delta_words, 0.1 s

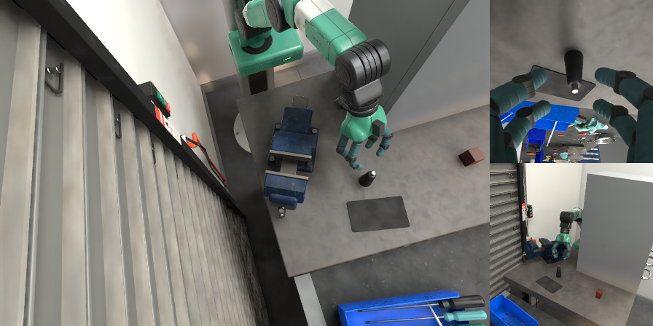R 215 637 244, 22 91 -35, 85 0 52, 46, tips 18 -31 147, 18 31 147, -18 31 147, -18 -31 147. Camera 757, -13 93 35, 99 14 0

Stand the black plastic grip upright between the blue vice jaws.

R right 7 down 21 near 7 open 1t500500500i500501500m500501500r500500500
